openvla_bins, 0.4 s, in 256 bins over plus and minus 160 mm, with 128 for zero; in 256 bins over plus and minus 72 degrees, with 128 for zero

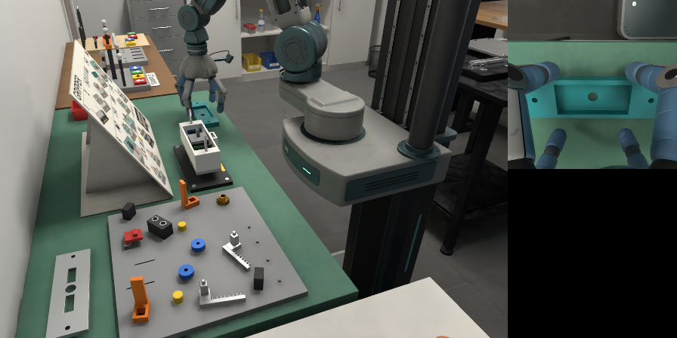R -162 -201 1222, 1 85 52, -42 48 -77, 108, tips 0 -63 158, 64 0 158, 0 63 158, -63 0 157. Base. Camera 1359, -1 -85 -53

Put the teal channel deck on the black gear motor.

129 137 133 128 128 128 172 128 128 128 128 128 128 128 128 128 128 128 128 128 128 128
